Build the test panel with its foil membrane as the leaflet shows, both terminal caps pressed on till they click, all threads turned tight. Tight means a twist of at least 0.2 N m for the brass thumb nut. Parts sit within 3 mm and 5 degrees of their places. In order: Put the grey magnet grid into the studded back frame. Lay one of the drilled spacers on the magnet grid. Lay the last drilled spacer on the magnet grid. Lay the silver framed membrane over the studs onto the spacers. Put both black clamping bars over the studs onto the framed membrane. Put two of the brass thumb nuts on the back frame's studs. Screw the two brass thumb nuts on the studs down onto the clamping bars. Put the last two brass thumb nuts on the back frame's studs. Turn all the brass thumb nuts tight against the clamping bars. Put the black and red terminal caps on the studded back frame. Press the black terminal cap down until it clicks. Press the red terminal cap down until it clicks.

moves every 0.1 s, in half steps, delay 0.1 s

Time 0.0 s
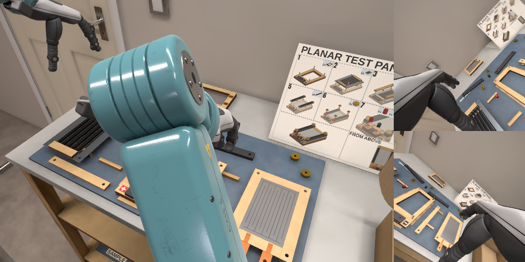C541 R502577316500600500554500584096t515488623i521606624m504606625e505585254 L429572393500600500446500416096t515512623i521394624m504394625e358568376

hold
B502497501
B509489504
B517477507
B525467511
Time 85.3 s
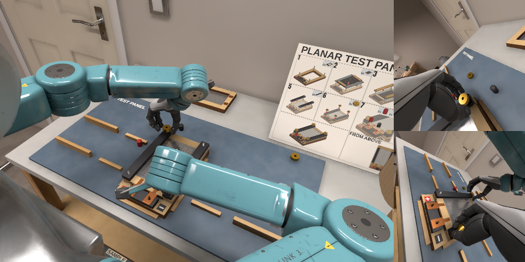C541 R482636348500600500500500600003t515540623i523557625m506559625e550591296 L475635403500600500589500454032t515477624i524430625m506430625e429581372

R498500499498612499500t500498500i500501500e420464606 L499502502502500501500
R502500501499574497500t500498500e442464571 L500500500
R502500501500532496500m500499500 L500500500500500500500
hold
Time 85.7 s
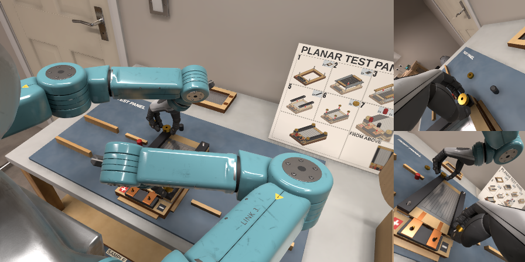C541 R481636348499600501567500574007t515536624i523558625m506559625e536588316 L475636404500600500589500455032t515477624i524430625m506430625e429581372

Rt500499500i500501500m500501500
R500500500498500499500t500499500
L500500500
hold
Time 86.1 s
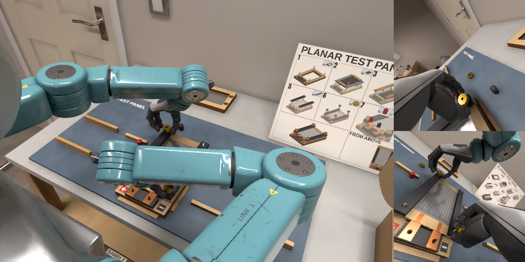C541 R481636348500600500568500573010t515535624i523559625m506560625e536588316 L475636404500600500589500455032t515477624i524430625m506430625e429581372

R500498500t500499500i500501500 L500498500
R500496500t500495501i501505501m500504501e502486501 L500496500
R500490500t500491501i501509501m500508501e501474503 L500490500
R500482500t500490500i500509500m500509500e503466503 L500482500
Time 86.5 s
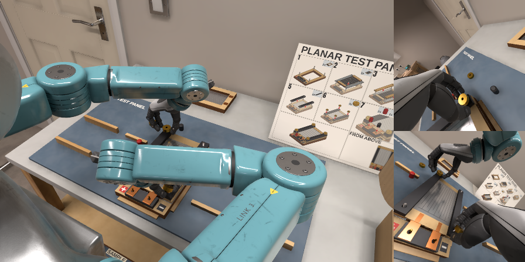C541 R481636348500600500568500573013t515533624i524561625m506561625e536587316 L475635404500600500589500455032t515477624i524430625m506430625e429581372

R500476500e501468503 L500476500e499478502
R500474500e501468503 L500474500e499474502
R500478500e499474502 L500478500e499480502
Ri500501500 Le500490500
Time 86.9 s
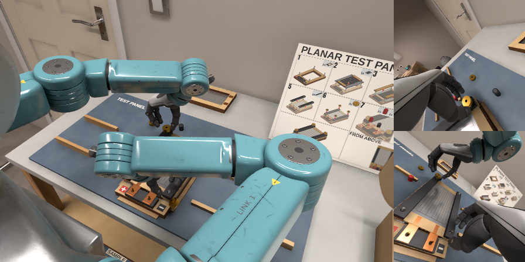C541 R481631348500600500568500573031t515524624i524570625m506570625e536580317 L475631404500600500589500455032t515477624i524430625m506430625e429577372

L500496500
R500500500
hold
hold
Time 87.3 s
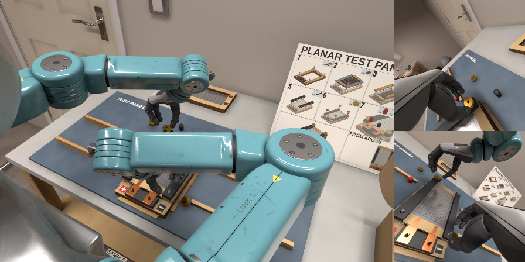C541 R481630348500600500568500573032t515523624i524570625m506570625e536578317 L475629404500600500589500455032t515477624i524430625m506430625e429575372

hold
R500494500500494500500e506488496 L502506501
R500490500500486500500e513472490 L501514503
R502488501500468500500e524460476 L503522503
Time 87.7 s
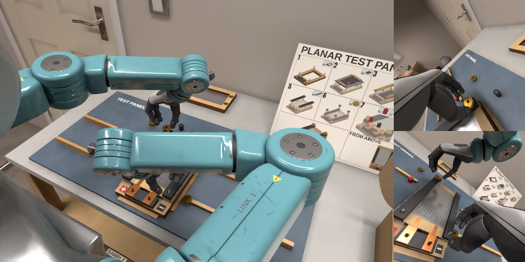C541 R481629348500600500566500575032t515523624i524570625m506570625e537576316 L475630404500600500589500455032t515477624i524430625m506430625e429576372

R503490503500452500500e538468460 L503526503
R505494504500440500500e548482447 L503524503
R505500504500434500500e552506438 L502518501500502500500
R503506503500442500500 L501508503
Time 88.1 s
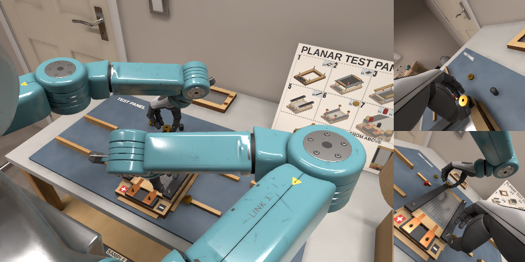C541 R482627349500600500535500594032t515523624i524570625m506570625e545572307 L476635404500600500589500455032t515477624i524430625m506430625e430579370

R502512501502458501500
R502518501500476500500
R502518501
R500512500500498500500
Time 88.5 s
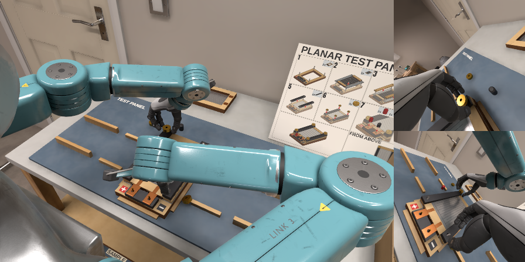C541 R482630349501600500509500600032t515523624i524570625m506570625e549575301 L476636405500600500589500454032t515477624i524430625m506430625e430579370

R498506499 L500500500
hold
R500502500
hold
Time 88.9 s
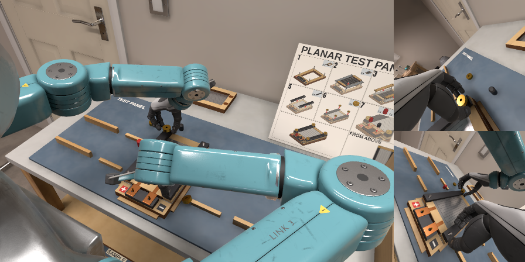C541 R482631349500600500509500600032t515523624i524570625m506570625e550575301 L476636405500600500589500454032t515477624i524430625m506430625e430579370

hold
hold
R500500500499458502500 L500500500500502500500t500495500i500505500m500505500
R502500501499416502500 L500500500500504500500t500490500i500510500
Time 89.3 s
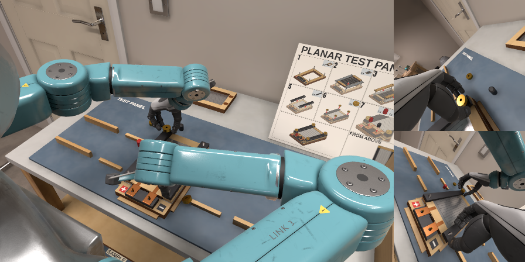C541 R482632349500600500506500600032t515523624i524570625m506570625e550575301 L476636405500600500589500454032t515477624i524430625m506430625e430579370

R504498500500402500500 L501500498500506500500i500504500m500505500
R502498501500406500500e519466458 L501500498500508500500t500497500i500505500m500505500
R500498504500412500500 L499500502500514500500i500502500m500502500
R500498504502418501500 L499500502500522500500t500496499i499505499m500503499
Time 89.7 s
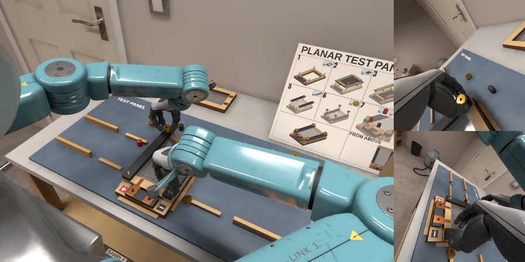C541 R482632349501600499436501577032t515523624i524570625m506570625e555570289 L476636405500600500585500448020t515471624i524437626m506435626e429579372

R501498503502420501500 L500500500500530500500t501492497m500503498
R501500503502414501500e492544523 L500500500500554500500
R499500502500406500500 L500500500500582500500t500491498i500505499m500505498
R498502499499400502500 L500500500500600500500t499491498
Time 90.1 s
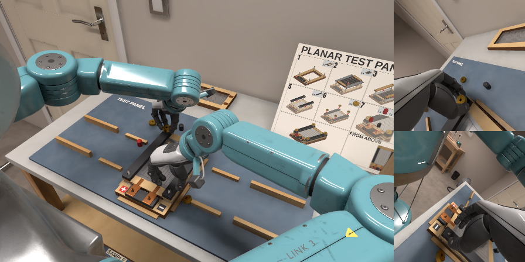C541 R483632350501600500404501527032t515523624i524570625m506570625e554576293 L476636405500600500560500420017t517469624i524438625m507436625e420576379

R496500498500396500500 L498500499498608499500t499490498i499505499m500506499e413472547
R496502498500396500500 L498500499498610499500t499488496i499505498m500506498
R497506501500398500500 L498500499500610500500t499487496
R499516502500418500500 L498500499500610500500e405488527
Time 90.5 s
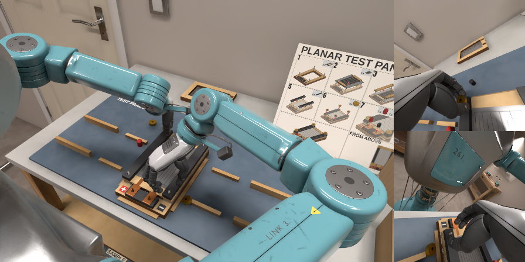C541 R482632350499600500411499455032t515523624i524570625m506570625e544581308 L476636404500600500486500401016t516469624i524439625m507437625e401571388

R500524500501442498500 L498500499500612500500
R501522498501468498500 L497500501500606500500t498488497
L497500501498598499500e442494507
R500502500501498498500 L497500501497592501500
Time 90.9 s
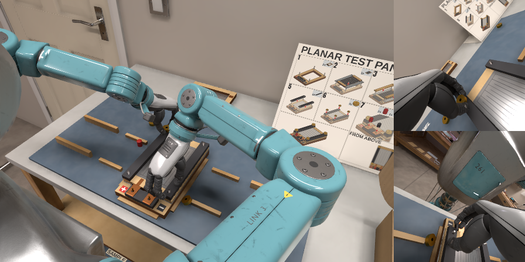C541 R482636350499600500427499432032t515523624i524570625m506570625e539584313 L476636404500600500421500438016t516468624i524439625m507436625e385570391

L498500504500584500500
L500500504499576497500
L500500504498574499500
L502500505500576500500e513556499
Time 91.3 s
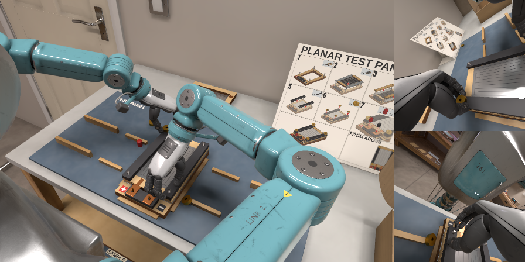C541 R482635349500600500427500432032t515523624i524570625m506570625e539583313 L475636404499600500400499491016t516469624i524439625m507436625e382574391

L503500503500578500500e528572495
L501500503498562499500
L501500503496532498500e521532496
L502500501498510499500
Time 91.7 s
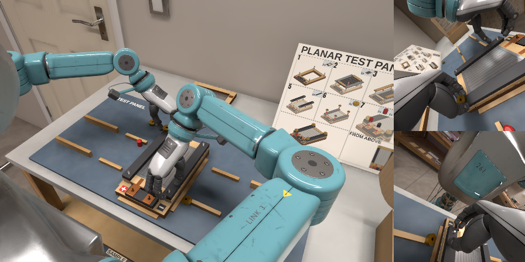C541 R482636350500600500427500432032t515523624i524570625m506570625e539583313 L475636404500600500405500533017t516469624i524439625m507436625e387584390

hold
hold
R502492501t500498500i500502500m500502500
R504486500500496500500
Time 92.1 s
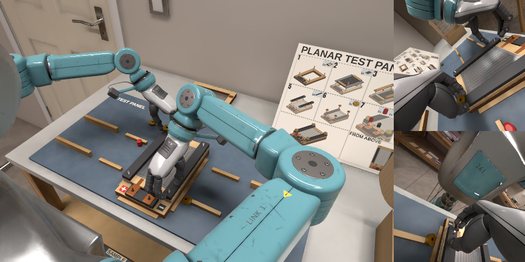C541 R482635350500600500427500432033t515523624i524571625m506571625e539583313 L475636404500600500406500533016t516469624i524439625m507436625e387585390

R513484499500482500500e495484506
R524488500500466500500e491484509
R534494498500454500500e488490512
R538500497500448500500e488496512
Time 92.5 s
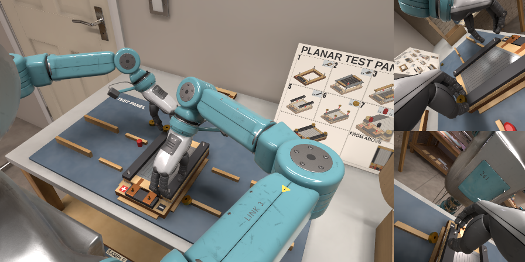C541 R487632349500600500443500418036t515522624i524572625m506572625e538581315 L475636404500600500406500533016t516469624i524439625m507436625e387585390

R537506497500452500500e489498510
R531514499498458499500e490492509
R521530498499474497500e492492508
R509542500501488498500e496502505 Lt497488496
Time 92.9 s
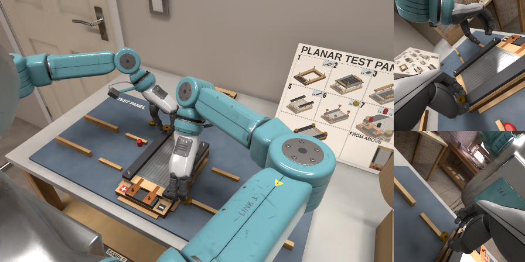C541 R493635349500600500468500405036t515522624i524572625m506572625e536580317 L475636404500600500406500533016t516469624i524439625m507436625e387585390

R502546501
R500542500
R500534500
R500526500
